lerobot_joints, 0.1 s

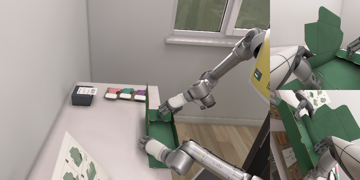R joints 19 26 -60 121 -15 -88 37, 508 -89 856, 26 -30 -92, 90 43 12, 70, tips 11 6 134, 25 92 136, 6 92 135, -11 87 132. L joints 21 42 -43 101 72 -21 15, 601 107 827, 0 -72 -69, -90 30 -31, 61, tips 13 -14 129, 25 -92 136, 6 -92 135, -11 -92 131. Torso joints 773. Base. Camera 721 858 1598, -2 -85 -53, -100 -1 6
{"right_j1.pos": 19.5, "right_j2.pos": 25.7, "right_j3.pos": -60.3, "right_j4.pos": 121.5, "right_j5.pos": -15.5, "right_j6.pos": -87.6, "right_j7.pos": 36.9, "right_grip.pos": 67, "right_thumb_x.pos": 11.3, "right_thumb_y.pos": 6.1, "right_thumb_z.pos": 134.2, "right_index_x.pos": 24.7, "right_index_y.pos": 91.7, "right_index_z.pos": 135.5, "right_middle_x.pos": 5.8, "right_middle_y.pos": 92.2, "right_middle_z.pos": 135.1, "right_ring_x.pos": -11.4, "right_ring_y.pos": 86.7, "right_ring_z.pos": 131.6, "left_j1.pos": 20.5, "left_j2.pos": 42.2, "left_j3.pos": -42.9, "left_j4.pos": 101.3, "left_j5.pos": 71.8, "left_j6.pos": -20.5, "left_j7.pos": 15.0, "left_grip.pos": 59, "left_thumb_x.pos": 13.1, "left_thumb_y.pos": -14.3, "left_thumb_z.pos": 128.9, "left_index_x.pos": 25.3, "left_index_y.pos": -91.7, "left_index_z.pos": 135.9, "left_middle_x.pos": 6.2, "left_middle_y.pos": -91.7, "left_middle_z.pos": 135.4, "left_ring_x.pos": -11.2, "left_ring_y.pos": -92.2, "left_ring_z.pos": 131.3, "t1.pos": 772.9, "forward.pos": 0.0, "left.pos": 0.0, "turn_left.pos": 0.0}

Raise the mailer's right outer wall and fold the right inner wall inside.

{"right_j1.pos": 21.7, "right_j2.pos": 26.4, "right_j3.pos": -58.5, "right_j4.pos": 121.9, "right_j5.pos": -5.3, "right_j6.pos": -88.8, "right_j7.pos": 33.0, "right_grip.pos": 64, "right_thumb_x.pos": 11.4, "right_thumb_y.pos": 9.2, "right_thumb_z.pos": 134.3, "right_index_x.pos": 24.5, "right_index_y.pos": 91.5, "right_index_z.pos": 135.8, "right_middle_x.pos": 6.4, "right_middle_y.pos": 91.0, "right_middle_z.pos": 135.5, "right_ring_x.pos": -11.5, "right_ring_y.pos": 87.2, "right_ring_z.pos": 131.5, "left_j1.pos": 20.9, "left_j2.pos": 42.2, "left_j3.pos": -44.6, "left_j4.pos": 99.5, "left_j5.pos": 76.1, "left_j6.pos": -18.0, "left_j7.pos": 9.4, "left_grip.pos": 71, "left_thumb_x.pos": 10.8, "left_thumb_y.pos": 1.1, "left_thumb_z.pos": 130.6, "left_index_x.pos": 24.3, "left_index_y.pos": -87.8, "left_index_z.pos": 135.9, "left_middle_x.pos": 7.0, "left_middle_y.pos": -91.7, "left_middle_z.pos": 135.6, "left_ring_x.pos": -11.2, "left_ring_y.pos": -92.0, "left_ring_z.pos": 131.3, "t1.pos": 772.6, "forward.pos": 0.0, "left.pos": 0.0, "turn_left.pos": 0.0}
